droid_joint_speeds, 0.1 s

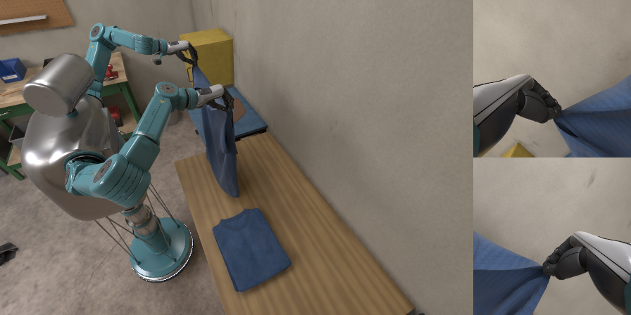R joints 142 49 -113 116 59 -64 77, 531 -204 1463, 55 0 -83, 83 -1 55, 0, tips 15 40 125, 22 48 125, 5 46 124. L joints 142 47 -113 115 59 -64 78, 533 193 1463, 55 0 -83, -83 0 -55, 0, tips 12 -40 124, 21 -46 124, 5 -49 126. Torso joints 478. Base. Camera 299 -811 1924, 26 61 -75, 91 -41 -2

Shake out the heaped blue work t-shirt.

[0.02, 0.10, 0.10, 0.07, -0.26, 0.01, 0.10, 1.00, 0.000, 0.000, 0.000, 0.000, 0.000, 0.000, 0.000, 0.000, 0.000, 0.07, 0.04, 0.11, -0.01, -0.06, -0.01, -0.05, 1.00, 0.000, 0.000, 0.000, 0.000, 0.000, 0.000, 0.000, 0.000, 0.000, 0.000, 0.000, 0.000, 0.00]
